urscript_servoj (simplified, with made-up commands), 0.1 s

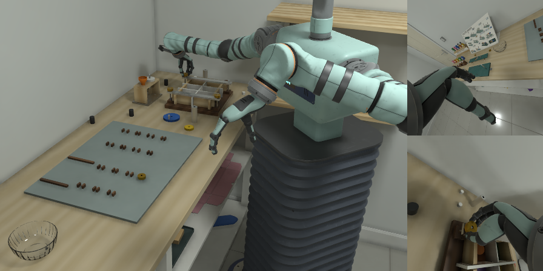R joints 1 65 34 47 66 -129 151, 132 -799 88, 4 3 -100, -94 -33 -5, 19, tips 11 24 104, 20 56 105, 5 55 104. L joints 72 88 -43 113 108 -93 73, 484 314 362, 0 0 -100, -100 0 0, 81, tips 13 10 103, 18 -89 104, 3 -90 105. Torso joints 293. Base. Camera 898 1032 828, -38 -79 -48, -91 42 2
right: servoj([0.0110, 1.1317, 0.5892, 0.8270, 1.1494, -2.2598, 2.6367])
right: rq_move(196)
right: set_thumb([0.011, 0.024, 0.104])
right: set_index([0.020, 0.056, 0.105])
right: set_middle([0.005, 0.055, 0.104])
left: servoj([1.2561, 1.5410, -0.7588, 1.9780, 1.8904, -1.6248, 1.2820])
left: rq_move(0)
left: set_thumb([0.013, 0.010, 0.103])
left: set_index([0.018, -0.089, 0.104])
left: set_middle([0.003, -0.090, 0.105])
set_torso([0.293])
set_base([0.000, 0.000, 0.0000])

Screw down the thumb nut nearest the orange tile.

right: servoj([0.0079, 1.1326, 0.5899, 0.8310, 1.1496, -2.2586, 2.6284])
right: rq_move(240)
right: set_thumb([0.015, 0.034, 0.101])
right: set_index([0.019, 0.051, 0.104])
right: set_middle([0.005, 0.051, 0.103])
left: servoj([1.2559, 1.5398, -0.7593, 1.9768, 1.8900, -1.6249, 1.2815])
set_base([0.000, 0.000, -0.0001])
